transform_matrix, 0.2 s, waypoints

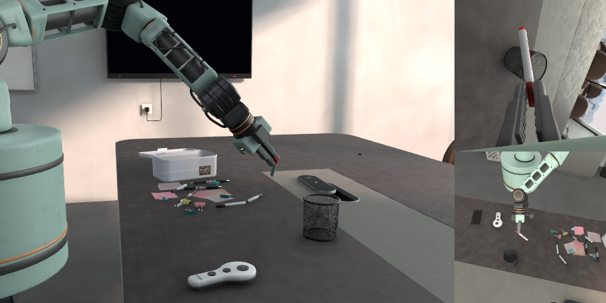R 134 -661 186, 10 -67 -74, 36 -66 65, 9. Camera -954 -270 429, 96 -23 -18, -23 -97 1
matrix: 0.926 0.362 0.103 0.134 0.334 -0.664 -0.669 -0.661 -0.174 0.654 -0.736 0.186; gripper: 0.009

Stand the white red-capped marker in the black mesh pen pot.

matrix: 0.844 0.534 0.050 0.127 0.421 -0.603 -0.677 -0.695 -0.331 0.593 -0.734 0.194; gripper: 0.000
